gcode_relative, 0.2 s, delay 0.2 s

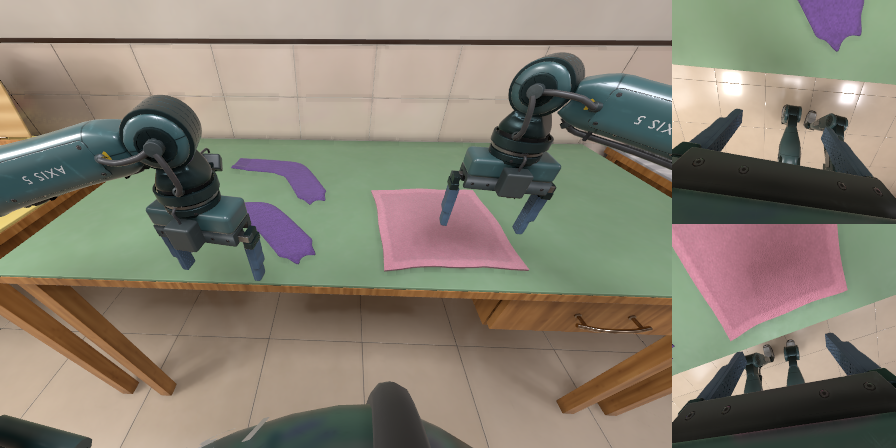R 492 -167 967, 0 0 -100, 0 -100 0, 110. L 342 238 938, 0 0 -100, 0 -100 0, 110. Base. Camera 113 15 1248, 75 14 -65, 18 -98 0

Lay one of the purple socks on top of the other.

T1 G91 G1 X-0.2 Y0.0 Z8.9
T2 G91 G1 X0.0 Y0.1 Z9.0
